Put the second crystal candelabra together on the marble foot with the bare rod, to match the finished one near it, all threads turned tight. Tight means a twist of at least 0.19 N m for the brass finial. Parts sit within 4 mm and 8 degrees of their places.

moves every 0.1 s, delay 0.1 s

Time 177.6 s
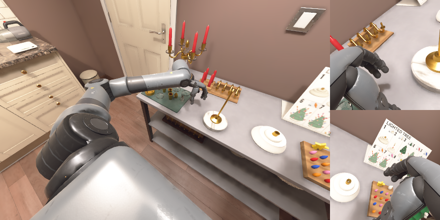C550 R621552273500600500580500560096t517487622i529606623m506607625r482607621e614523171 L544612367513597477417499445066t517496624i527413625m506413624r487460567e433570329 E538550

L462496539500489500500t499500500i500501500m500501500r500500499
L463497538500488499500t500489500i500503500m500503500r500500499
L462497539500487499500t500503500i500495500m500495501r500500502
L462498539500487500500t500502499e487487495
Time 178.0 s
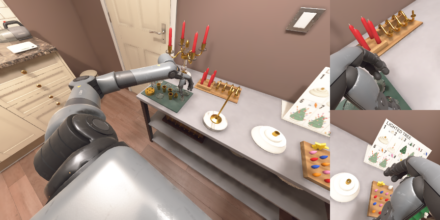C550 R621552273500600500580500560096t517487622i529606623m506607625r482607621e614523171 L527610383518596480428500431056t517489624i527417625m506417624r487460565e425565326 E538550

L462498538500487500500
L462498538500487500500
L462498537500487500500t500501500
L461499538501486500500
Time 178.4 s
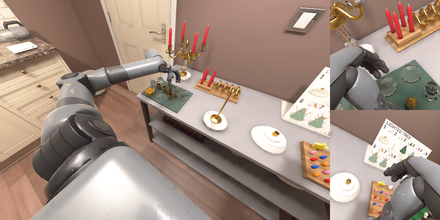C550 R621552273500600500580500560096t517487622i529606623m506607625r482607621e614523171 L511608400522596484443500418063t517493623i527413625m506413625r487460567e422561324 E538550

L462499538501485500500
L462500537501485500500
L463501537501484500500
L467503534501484500500
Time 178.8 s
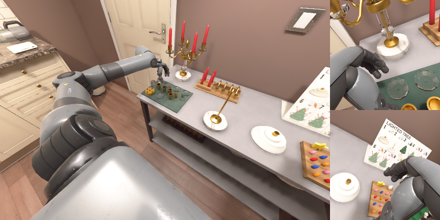C550 R621552273500600500580500560096t517487622i529606623m506607625r482607621e614523171 L493608416526596491462501407064t517493623i527413625m506413625r487460567e421561324 E538550

L472505530501484500500
L482508521501486500500
L493509512501489500500e504504502
L500506504501494500500e502501502
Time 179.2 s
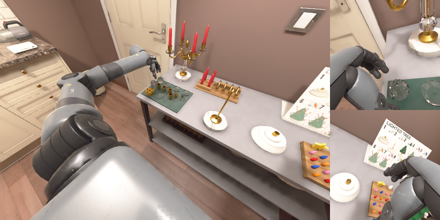C550 R621552273500600500580500560096t517487622i529606623m506607625r482607621e614523171 L483611427528596497484502401064t517493623i527413625m506413625r487460567e423563325 E538550

L501502501
hold
hold
L506505501500502500500t500497500i500501500m500501500
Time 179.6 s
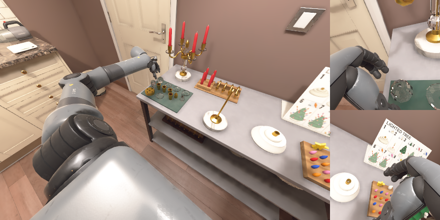C550 R621552273500600500580500560096t517487622i529606623m506607625r482607621e614523171 L483611428528596499487503401064t517493623i527413625m506413625r487460567e423563325 E538550

L511511502500504500500t501489500i500505500m500505499r500500498
L514515503500506500500t500497500i500501500m500502499r500500499
L513516503500506500500t500488499i500506500m500506499r500500498
L509516501t499504500i500499500m500499500r500500501
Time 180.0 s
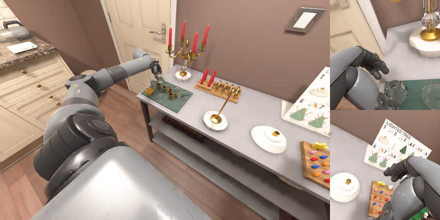C550 R621552273500600500580500560096t517487622i529606623m506607625r482607621e614523171 L487617429528596497480502402055t517487624i527416625m506416624r487460566e429567327 E538550

L504514500500501500500
L501512500i500498500
L500510500
L500506500
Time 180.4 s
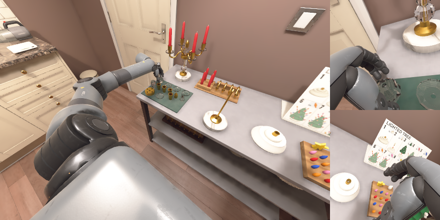C550 R621552273500600500580500560096t517487622i529606623m506607625r482607621e614523171 L489623430527596496478502402058t516490624i527416625m506415624r487460566e431570327 E538550

hold
hold
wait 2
Lt501497500i500502500m500503500
Lt501494500i500505500m500505500
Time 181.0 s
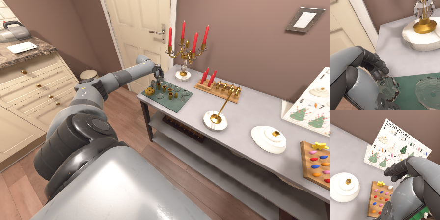C550 R621552273500600500580500560096t517487622i529606623m506607625r482607621e614523171 L489624430527596496479502402058t516490624i527416625m506416624r487460567e431570327 E538550

hold
Lt500495500i500505500m500505500
Lt500501500i500505500m500505500
Li500505500
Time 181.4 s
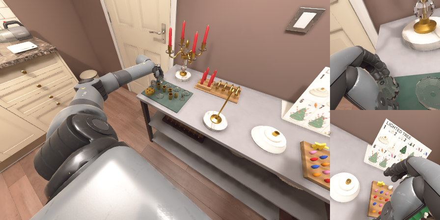C550 R621552273500600500580500560096t517487622i529606623m506607625r482607621e614523171 L489624430527596496479502402047t517486624i526422625m506421624r487460567e431570327 E538550

Li500505500m500499500
Li499506500
Lt500499500i500501500m500500501
Lt500492499i500503499m500504499r500500499
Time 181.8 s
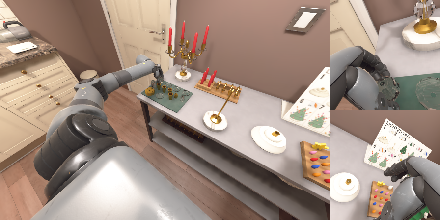C550 R621552273500600500580500560096t517487622i529606623m506607625r482607621e614523171 L489624430527596496479502402048t517488624i526426625m506421625r487460567e431570327 E538550

Lt501485498i500506498m500508498r500500497
Lt501480497i499509498m500509498
Li499509498r500500497
Lt501481497i499511498m500509498r500500497
hold
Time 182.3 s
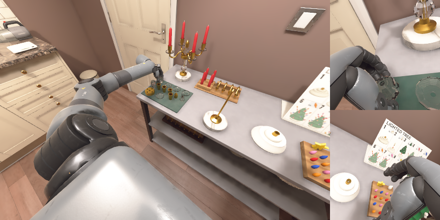C550 R621552273500600500580500560096t517487622i529606623m506607625r482607621e614523171 L489624430527596496479502402043t516485623i526427624m506424624r487460563e431570327 E538550

Lt502481497r500500497
Lr500500497
L500499500
L499496500m500508498r500499497
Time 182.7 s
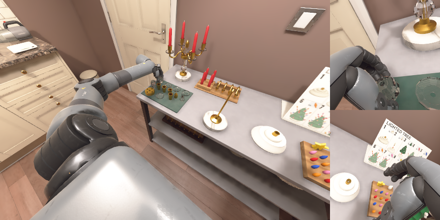C550 R621552273500600500580500560096t517487622i529606623m506607625r482607621e614523171 L489624430527596496479502402043t516485623i526427624m506425624r487460559e431570327 E538550

L499490500
L500480498500501500500
L502471494500502500500i499510498r500499499
L504466484500502500500
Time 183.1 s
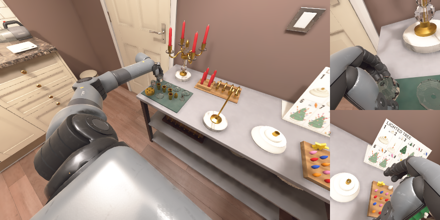C550 R621552273500600500580500560096t517487622i529606623m506607625r482607621e614523171 L489618429527596496478502403043t516485623i526427624m506425624r487459557e428567327 E538550

L507465473500503500500
L512468464500503500500e475474488
L516473458500503500500e478474489
L520477456499503500500
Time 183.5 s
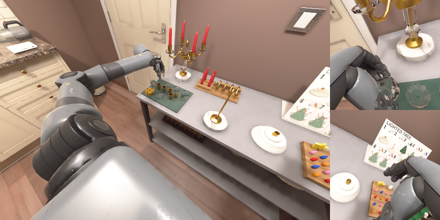C550 R621552273500600500580500560096t517487622i529606623m506607625r482607621e614523171 L494604417527596496474503403043t516485623i526427624m506425624r487458557e419557322 E538550

L523479456499503500500
L525480458499503500500
L527481458
L529481460499502500500
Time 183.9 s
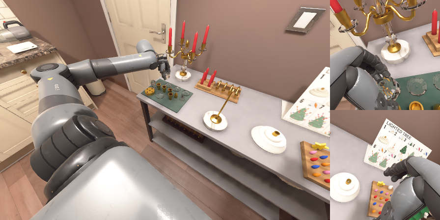C550 R621552273500600500580500560096t517487622i529606623m506607625r482607621e614523171 L505595399527596494470503405043t516485623i526427624m506425624r487458557e414550319 E538550

L530481461499503500500
L532480463
L533479463500502499500
L534479464500502500500
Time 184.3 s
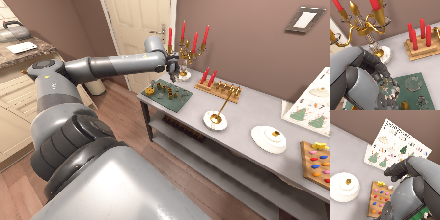C550 R621552273500600500580500560096t517487622i529606623m506607625r482607621e614523171 L518587382527596493468502405043t516485623i526427624m506425624r487458557e417550321 E538550

L534479465500502500500
L535479466500502500500t503481497r500499500
L535479466500502500500
L535478466500502500500
